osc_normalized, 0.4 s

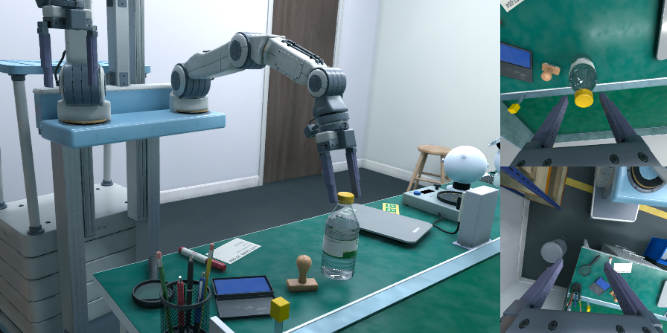R 527 -345 401, 0 0 -100, 0 100 0, 80. L 950 39 187, 34 -7 -94, 21 98 0, 61. Camera 1401 -794 486, -63 73 -26, 75 66 5

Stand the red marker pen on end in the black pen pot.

[0.081, 0.063, -0.090, -0.001, 0.021, 0.007, -0.10, -0.005, 0.003, 0.123, 0.000, 0.000, 0.000, -0.54]
